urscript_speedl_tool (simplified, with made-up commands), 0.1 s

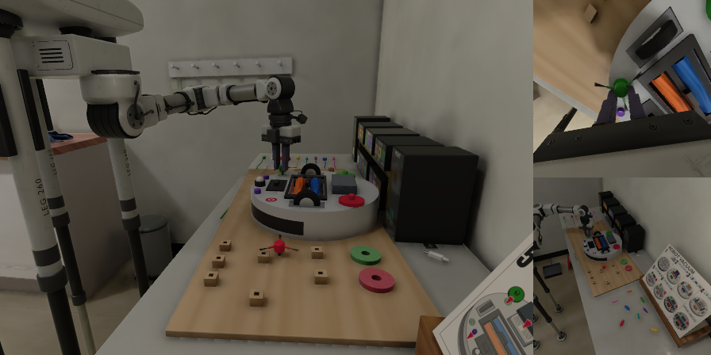R 38 227 869, 0 100 0, 76 0 -65, 20. Base. Camera 339, -1 29 96, 100 2 0

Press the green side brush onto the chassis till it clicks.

speedl(in_tool([0.000, 0.000, 0.015, 0.00, 0.00, 0.00]), a=5)
rq_move(255)
set_base([0.000, 0.000, 0.00])
